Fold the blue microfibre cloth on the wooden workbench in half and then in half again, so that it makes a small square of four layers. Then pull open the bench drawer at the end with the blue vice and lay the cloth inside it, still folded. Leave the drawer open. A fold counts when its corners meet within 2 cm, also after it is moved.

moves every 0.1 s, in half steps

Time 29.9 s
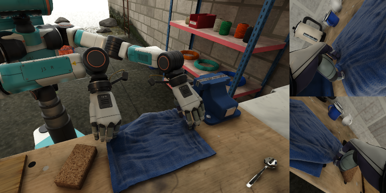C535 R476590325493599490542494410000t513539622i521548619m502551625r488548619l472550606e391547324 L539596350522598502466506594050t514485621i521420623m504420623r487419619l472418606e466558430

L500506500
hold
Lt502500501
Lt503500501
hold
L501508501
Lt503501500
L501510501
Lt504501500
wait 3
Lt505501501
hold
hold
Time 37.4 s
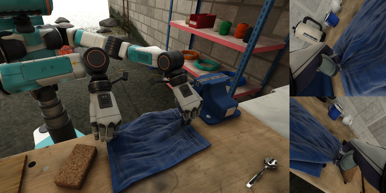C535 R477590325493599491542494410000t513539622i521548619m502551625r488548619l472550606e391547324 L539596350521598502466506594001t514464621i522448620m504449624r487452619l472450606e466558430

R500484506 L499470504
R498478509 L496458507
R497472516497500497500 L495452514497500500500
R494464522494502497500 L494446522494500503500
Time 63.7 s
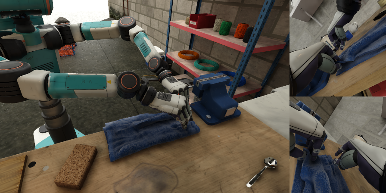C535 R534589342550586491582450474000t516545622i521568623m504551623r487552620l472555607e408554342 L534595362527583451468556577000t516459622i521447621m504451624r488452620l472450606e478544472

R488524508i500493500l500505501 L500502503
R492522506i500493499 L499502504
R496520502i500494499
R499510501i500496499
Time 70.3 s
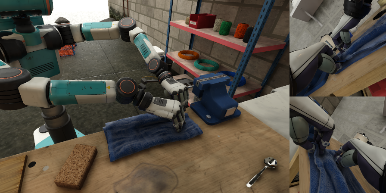C535 R532596345550586491582450473000t516557617i523562623m505544621r487550620l472552607e407559341 L534596362527582450469556576000t516459622i521446621m504450624r488452620l472450606e478546473

R500504500t505526482i497480493m500492496
hold
R501506499
Rt506525481i499479493
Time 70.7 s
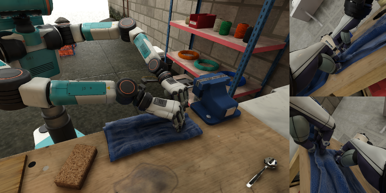C535 R532596345550586491582450474000t515558617i520563623m505544621r487550620l472552607e407559341 L534596362527582450468557576000t516459622i521446621m504450624r488452620l472450606e478546473

hold
hold
R500504500
hold
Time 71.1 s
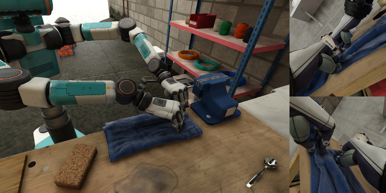C535 R531596345550586491582450474000t515558617i522563623m505544621r487550620l472552607e407559341 L534596362527582450469557576000t516459622i521446621m504450624r488452620l472450606e478546473

R501504499 L497510497
R503504500 L499510499
hold
hold
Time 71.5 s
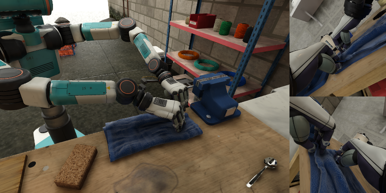C535 R532596345550586491582450474000t515558617i522563623m505544621r487550620l472552607e407559341 L534596362527582450468556576000t516459622i521446621m504450624r488452620l472450606e478546473

R503504494
R504504487
R508504483
R509504481
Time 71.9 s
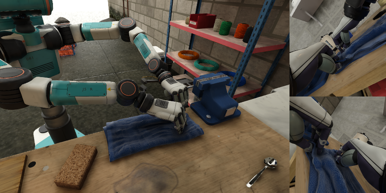C535 R533596343550586491582450474000t515558617i522563623m505544621r487550620l472552607e408559342 L534596362527582450468556576000t516459622i521446621m504450624r488452620l472450606e478546473

R508504483
R508504483
R508504483
R508504483
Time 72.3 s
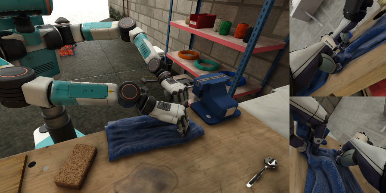C535 R534596340550586491582450474000t515558617i522563623m505543621r487550620l472552607e409559343 L534596362528582450469556576000t516459622i521446621m504450624r488452620l472450606e478546473

hold
hold
hold
R500504500
R496504504
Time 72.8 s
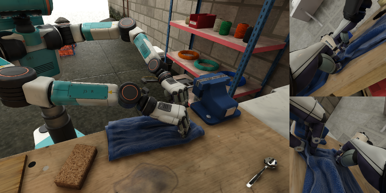C535 R535596339550586491582450474000t515558617i522563623m505543621r487550620l472552607e409559344 L534596362527582450469557576000t516459622i521446621m504450624r488452620l472450606e478546473

R493504510
R492504515
R491504516
R491504519
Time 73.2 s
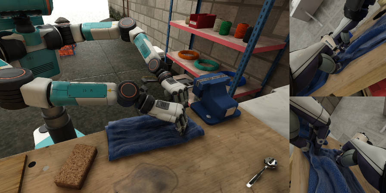C535 R533596342550586491582450474000t515558617i522563623m505544621r487550620l472552607e408559342 L534596362527582450468556576000t516459622i521446621m504450624r488452620l472450606e478546473

R492504517
R494504516 L501510501
R493504510 L500510500
hold
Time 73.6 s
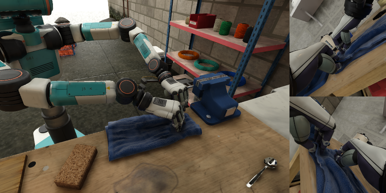C535 R531596346550586490582450474000t515558617i522563623m505544621r487550620l472552607e407560340 L534596362527582450469556576000t516459622i521446621m504450624r488452620l472450606e478546473

hold
hold
R500490500
R497474500
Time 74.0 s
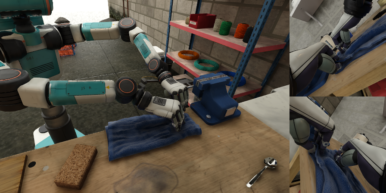C535 R531595346550586491582450474000t515558617i522563623m505544621r487550620l472552607e407559340 L534596362527582450469556576000t516459622i521446621m504450624r488452620l472450606e478546473

R487460499500498503500
R472458499500494506500
R443464494499490513500
R417476490501484520500e442446439
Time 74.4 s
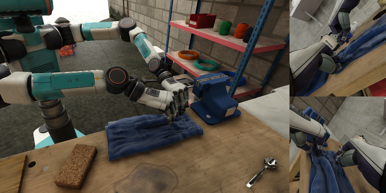C535 R522587345544590493587456479000t515558617i522563623m505544621r487550620l472552607e401553333 L534596362527582450468556576000t516459622i521446621m504450624r488452620l472450606e478546473

R405480489501482523500t506521482m500496495r500502500l500502500
R400484491501482523500t504514487i499484495m500498496
R411490495500482521500t502506493i499490498m499501498 L499510499
R422498497500484518500t500498498i499495499m499504500
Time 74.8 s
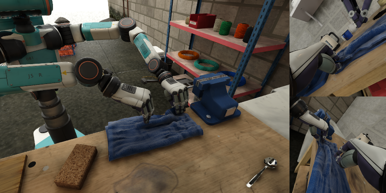C535 R502584343532595497594468489000t515557616i523562623m504544619r487552620l472553607e386543321 L534596362527582450469556576000t516459622i521446621m504450624r488452620l472450606e478546473

R432504501501486517500t499490503i499501500m499506502
R436508502501488517500t499490503i500502500m499507503e459484480
R439508502499488516500e462486482
R439510502501490514500e462492482
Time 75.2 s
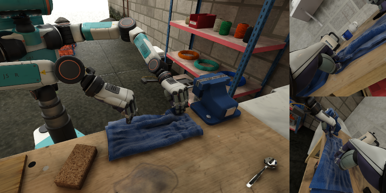C535 R486586344519598500598481500000t516550617i522564623m503549620r487552620l472554607e376540316 L534596362527582450468556576000t516459622i521446621m504450624r488452620l472450606e478546473

R449510503502492513500 L500510500
R462506501499492510500i499499500m500501501 L499510499
R482502500
R496500499
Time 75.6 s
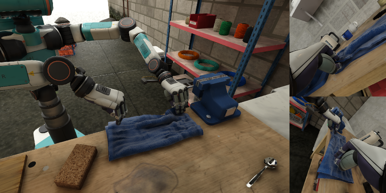C535 R479587344514599500599486504000t516548618i521563623m503550621r487552620l472554607e371540313 L534596362527582450469556576000t516459622i521446621m504450624r488452620l472450606e478546473

R500500500501500501500i500499500
Rt498498501i500499500
L499510501
R501502499
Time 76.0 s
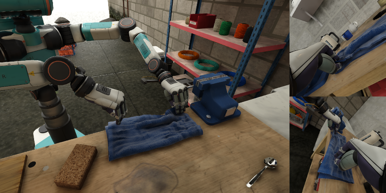C535 R479587344514599501599486504000t516548618i521563623m503550621r487552620l472554607e371540313 L534596362527582450468557576000t516459622i521446621m504450624r488452620l472450606e478546473

Rt498499501 Li498522489
R500502500
R504512498
R507524495
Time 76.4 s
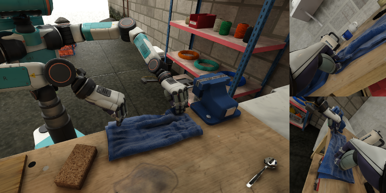C535 R479589344514599501599486504000t515548618i521563623m503550621r487552620l472554607e371540313 L534596362527582450469556576000t516459622i521446621m504450624r488452620l472450606e478546473

R508532497
R506532500
R504526501
R501520501
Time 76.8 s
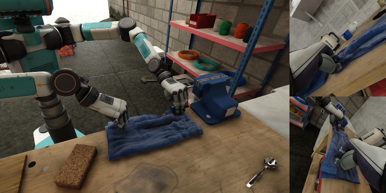C535 R480595343514599501599486504000t515549618i521563623m503550621r487552620l472554607e372544313 L534596362527582450469556576000t516458622i521446621m504450624r488452620l472450606e478546473

R500512500 L500508500
R500504500t500515495i499492498m501492498r500498500l500498500
Rt503527486i499484495m501488496
Rt504532479i499480493m502487494
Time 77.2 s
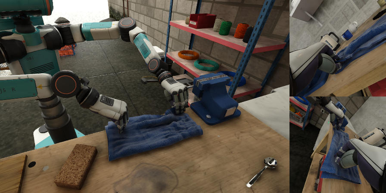C535 R480596343514599501599486504000t517554618i521561622m505548622r487550620l472552607e372545313 L534596362527582450469556576000t516459622i521446621m504450624r488452620l472450606e478546473

Rm501488494
Rt503528480
R497500500
R493500496t505526482m501492496
